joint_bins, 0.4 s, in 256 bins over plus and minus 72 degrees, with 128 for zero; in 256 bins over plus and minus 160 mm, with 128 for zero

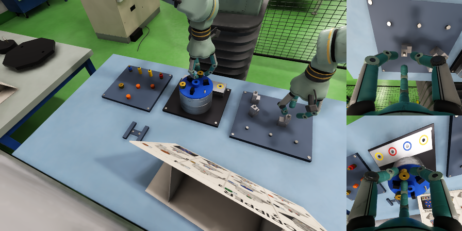R joints 109 13 -107 111 -102 86 -153, 406 -3 124, -1 0 -100, 76 65 -1, 30, tips 0 -23 146, 20 12 146, -20 12 146. L joints 89 61 -91 110 -125 107 -42, 451 334 83, 0 0 -100, 54 -84 0, 31, tips 0 24 146, 21 -12 146, -20 -12 146. Torso joints 371. Base. Camera 937 171 590, -52 -32 -79, -41 91 -10

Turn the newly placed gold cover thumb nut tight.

127 128 128 128 127 128 135 12 128 133 126 122 124 125 134 125 125 128 128 128 128 128 128 128 57 128 128 128 128 128 128 128 128 128 128 128 128 128
